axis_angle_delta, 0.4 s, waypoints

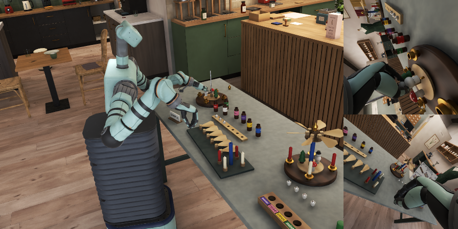R 320 -545 311, 0 1 -100, 100 -8 0, 0, tips 12 36 104, 18 44 105, 3 41 105. L 545 298 90, 63 50 -59, -63 78 -2, 3, tips 14 -29 104, 14 -52 105, 6 -38 52. Base. Camera 190 -1647 928, 5 89 -45, 99 -10 -10

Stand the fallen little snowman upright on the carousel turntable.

right position: 0.0 0.0 0.0; thumb: 0.0 0.4 -0.1; index: 0.0 -0.2 -0.1; middle: 0.0 -0.1 -0.1
left position: 0.1 0.2 -0.6; rotation: 0.96 -0.27 0.00 2.0; gripper: 0.0; thumb: 0.1 -1.0 -0.3; index: 0.1 1.0 -0.3; middle: 0.0 0.0 0.0
base: 0.0 0.0 0.0
